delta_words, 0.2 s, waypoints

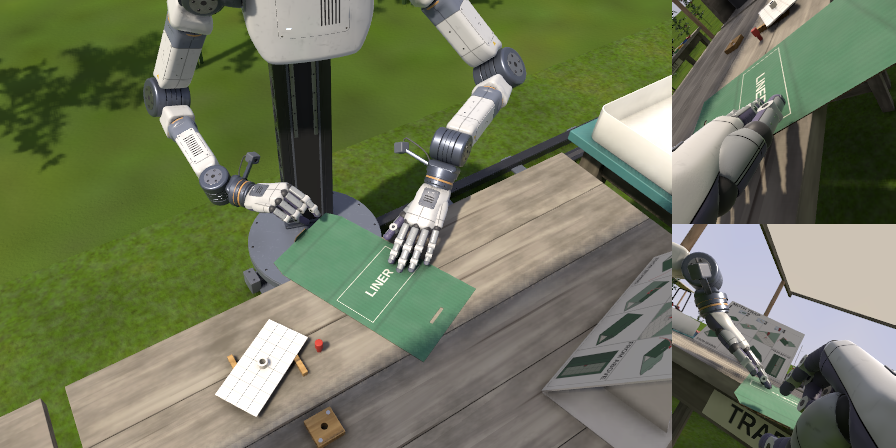R -65 908 853, 78 55 -29, 45 -82 -35, 25, tips 15 19 125, 15 75 125, 6 43 74, -10 40 66, -21 39 60. L 161 947 808, -5 99 -11, 46 12 88, 31, tips 55 -104 74, 27 -145 95, 4 -153 102, -17 -145 98, -39 -119 90. Base. Camera 923, -1 74 67, 100 1 0

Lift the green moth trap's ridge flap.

R right 17 up 1 near 14 tipaway 0t500501499m500500500r500500500l500500500 L down 6 away 3 tipaway 2 cw 1 tipright 1 close 15t500500500i500500501m505511511r500500500l499496495 B500500500
